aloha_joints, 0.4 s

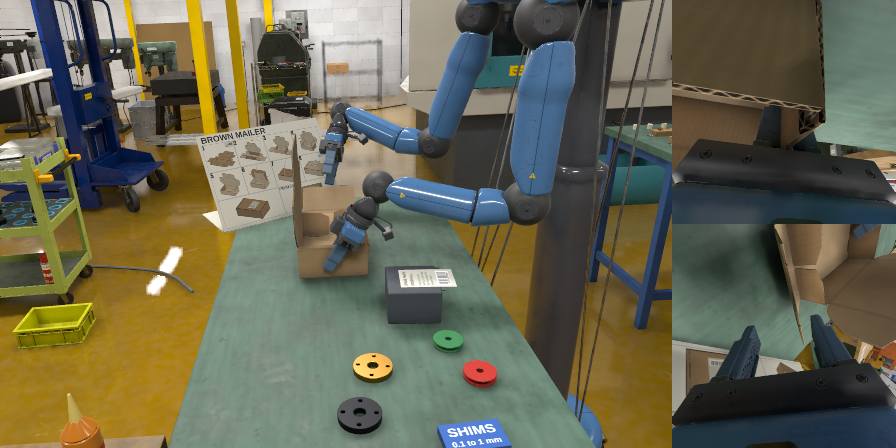R joints 33 11 98 47 -112 -5, 487 -297 134, 24 65 -72, 8 72 69, 62. L joints -19 -6 106 -10 -69 19, 504 111 40, 54 0 -84, 1 100 0, 13. Torso joints 762. Base. Camera 521 1251 616, -3 -92 -38, -100 5 -4
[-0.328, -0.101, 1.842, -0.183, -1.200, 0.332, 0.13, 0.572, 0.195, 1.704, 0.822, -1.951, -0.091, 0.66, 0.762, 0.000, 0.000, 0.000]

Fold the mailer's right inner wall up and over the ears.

[-0.326, -0.100, 1.841, -0.179, -1.198, 0.331, 0.08, 0.592, 0.211, 1.409, 0.976, -1.837, -0.286, 0.66, 0.762, 0.000, 0.000, 0.000]
